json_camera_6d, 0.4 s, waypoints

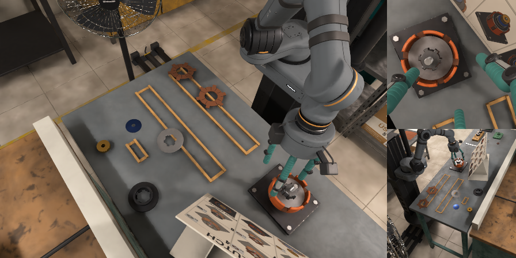R 227 122 673, -6 67 74, -50 62 -61, 96. Base. Camera 752, 3 -52 -85
{"arm": {"position": [0.227, 0.122, 0.673], "rotation": [0.865, 0.403, -0.300, -0.499, 0.619, -0.607], "gripper": 0.096}, "base": [0.000, 0.000, 0.000]}

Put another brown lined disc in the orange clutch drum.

{"arm": {"position": [0.107, 0.037, 0.708], "rotation": [0.903, 0.390, -0.181, -0.353, 0.432, -0.830], "gripper": 0.124}, "base": [0.000, 0.000, 0.000]}
